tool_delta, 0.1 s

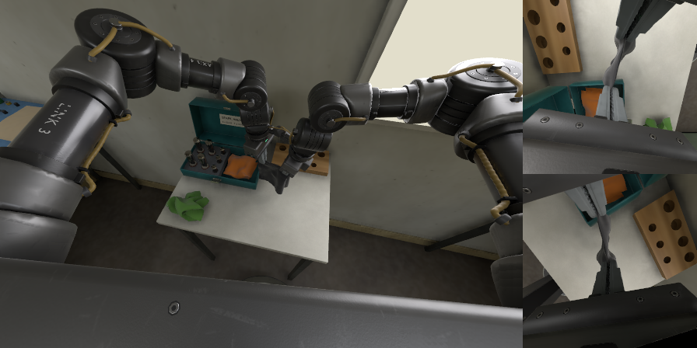R 86 519 379, -17 96 20, 51 -9 86, 3. L 5 519 428, 11 99 4, -51 9 -86, 3. Base. Head 5 55. Camera 692, 0 82 57, 100 0 0

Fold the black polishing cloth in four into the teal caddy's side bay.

R521507498498504492497 L481500490504497494497 B500500500 E500500
